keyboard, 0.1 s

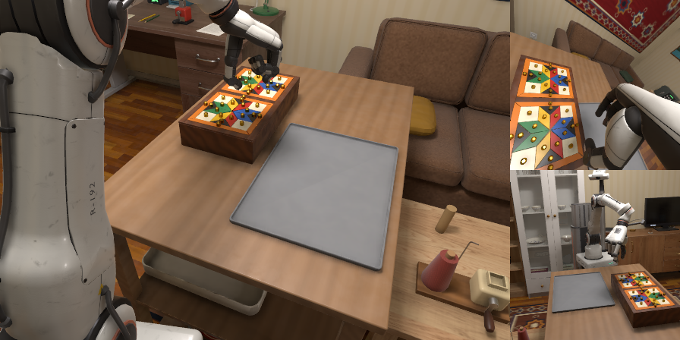R 3 382 811, 1 100 -1, 88 0 48, 36, tips 22 27 164, 22 106 165, 9 62 105, -14 57 94, -30 56 85. Base. Camera 578, 2 63 77, 100 -3 0

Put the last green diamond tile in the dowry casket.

esc
